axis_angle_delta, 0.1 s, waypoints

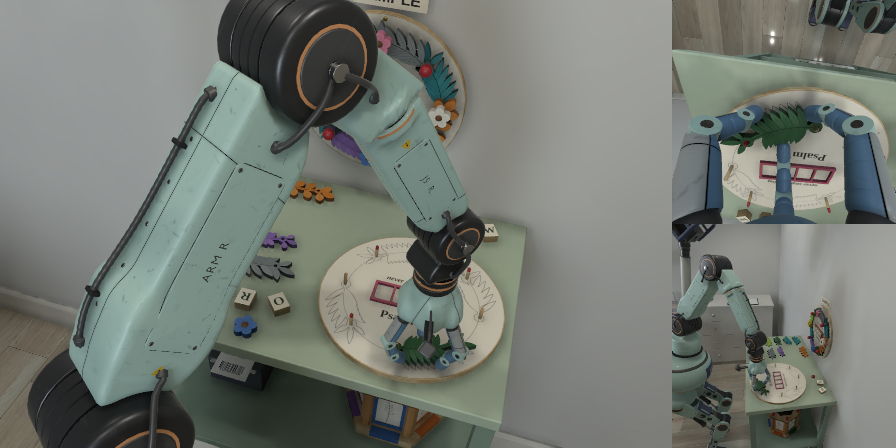R 324 -251 37, 1 -1 -100, 39 92 0, 53, tips 0 -35 146, 30 17 146, -30 17 146. Base. Camera -280 -272 812, 72 19 -67, 29 -96 4

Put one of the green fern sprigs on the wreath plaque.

position: 0.0 0.0 -0.8; rotation: 0.57 0.75 -0.35 0.5; gripper: 3.8; thumb: 0.0 0.8 -0.2; index: -0.7 -0.5 -0.2; middle: 0.8 -0.5 -0.2
base: 0.0 0.0 0.0
